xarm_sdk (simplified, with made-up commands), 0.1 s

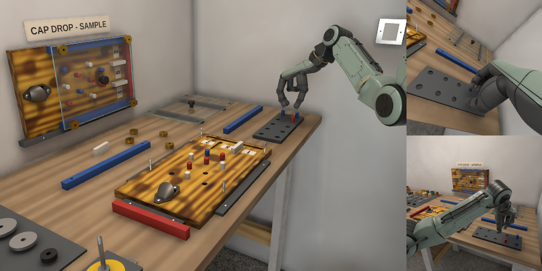R 626 11 94, 0 1 -100, 87 49 0, 24, tips 20 34 148, 31 77 150, 8 77 149, -14 48 79. Base. Camera -375 684 455, 87 -30 -39, -32 -95 0
arm.set_servo_cartesian([625.7, 10.6, 93.9, 179.7, -0.3, 119.3])
arm.set_gripper_position(175)
arm.move_thumb(19.8, 34.4, 148.2)
arm.move_index(30.5, 76.9, 149.7)
arm.move_middle(8.3, 77.4, 149.5)
arm.move_ring(-13.6, 48.2, 79.4)
base.move(0.0, 0.0, 0.0)

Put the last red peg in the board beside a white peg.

arm.set_servo_cartesian([637.6, -13.7, 82.8, 180.0, 0.1, 118.6])
arm.set_gripper_position(174)
arm.move_thumb(19.9, 34.5, 148.2)
arm.move_middle(8.3, 78.0, 149.8)
arm.move_ring(-13.6, 48.2, 79.5)
base.move(0.1, 0.0, 0.0)
